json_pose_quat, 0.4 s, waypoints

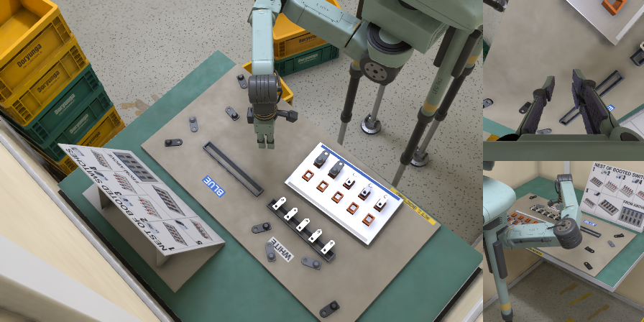R 592 -121 88, 0 1 -100, 81 59 0, 31. Base. Camera 1084 375 1376, -27 -35 -90, -68 73 -8
{"arm": {"position": [0.592, -0.121, 0.088], "rotation": [0.003, -0.455, -0.891, -0.002], "gripper": 0.031}, "base": [0.000, 0.000, 0.000]}

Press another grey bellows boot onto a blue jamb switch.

{"arm": {"position": [0.621, -0.214, 0.089], "rotation": [0.001, -0.641, -0.768, 0.001]}}
